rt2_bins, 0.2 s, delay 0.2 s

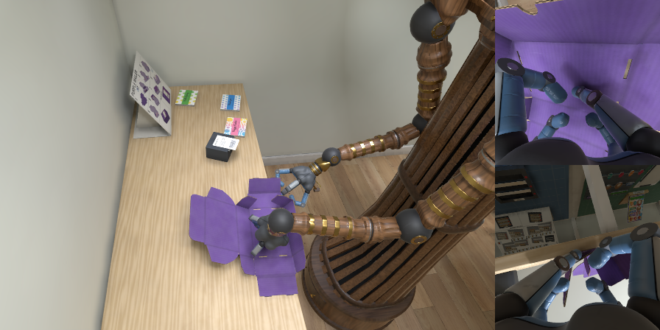R 521 -135 12, 80 22 -56, 35 59 73, 17, tips 0 -2 180, 35 0 132, 0 35 132, -34 0 132. L 615 64 19, -2 -35 -94, -65 72 -25, 13, tips 0 -2 177, 35 0 132, 0 -34 132, -34 0 132. Base. Camera 846 663 1107, -14 -67 -73, -99 16 5

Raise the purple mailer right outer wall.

0 129 134 139 128 129 142 249 128 130 127 128 128 128 128 128 128 128 128 128 128 128 128 128 128 128 209 128 127 128 128 128 128 128 128 128 128 128 128 128 128 128
